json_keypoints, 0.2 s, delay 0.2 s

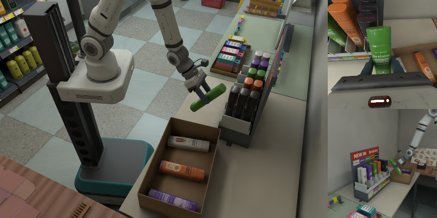R 556 -132 219, 63 -28 -73, -33 -94 8, 48. Base. Camera 456 -936 937, -8 70 -71, 99 11 -1
{"arm": {"points": [480.2, -99.2, 305.9, 566.9, -100.2, 216.1, 544.5, -164.6, 221.4]}, "base": [0.0, 0.0, 0.000]}

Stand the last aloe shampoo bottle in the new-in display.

{"arm": {"points": [503.9, -13.4, 284.9, 612.9, -22.8, 226.5, 591.4, -81.7, 229.6]}, "base": [0.2, 0.0, 0.000]}
